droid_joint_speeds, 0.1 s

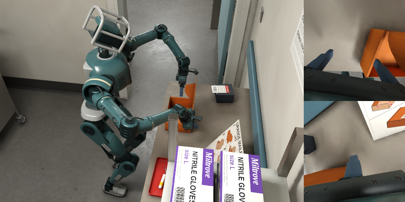R joints 93 46 -103 96 -100 46 -123, 577 -160 139, 45 33 -83, 4 -94 -35, 0. L joints 94 52 -108 104 -84 66 -129, 450 202 87, 1 -21 -98, 2 -98 21, 110. Torso joints 366. Base. Camera 606 -1357 1410, -17 72 -67, 98 20 -3

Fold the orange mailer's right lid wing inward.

[-0.16, -0.04, 0.12, -0.07, 0.20, -0.25, -0.07, 1.00, -0.08, -0.02, -0.02, -0.05, -0.05, -0.08, -0.03, 0.00, 0.001, 0.000, 0.000, 0.00]
